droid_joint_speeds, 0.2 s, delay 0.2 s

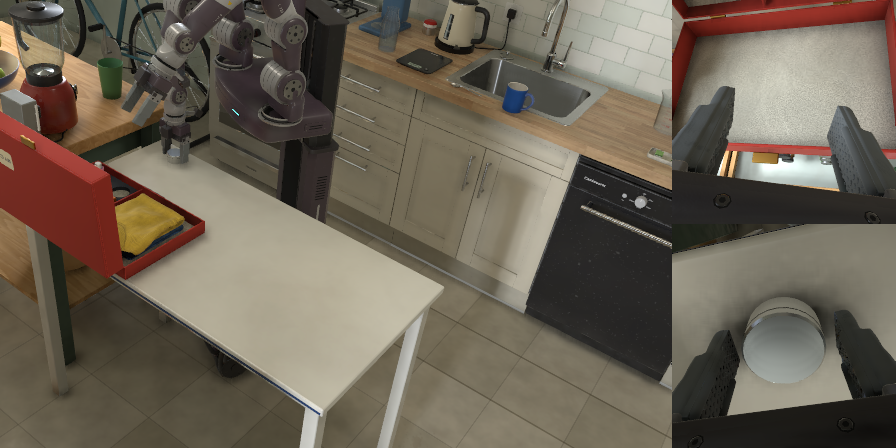R joints -20 15 73 91 4 0 -10, 282 -109 822, -1 0 -100, -43 90 0, 72. L joints 6 2 12 115 1 15 -1, 498 232 1174, 58 5 -81, -9 100 0, 70. Torso joints 772. Base. Camera 905 1857 2048, -45 -68 -58, -87 47 12

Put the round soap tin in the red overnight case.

[0.00, 0.01, 0.00, 0.00, 0.00, -0.02, 0.00, 0.40, 0.00, 0.00, 0.00, 0.00, 0.00, 0.00, 0.01, 0.25, 0.000, 0.000, 0.000, 0.00]
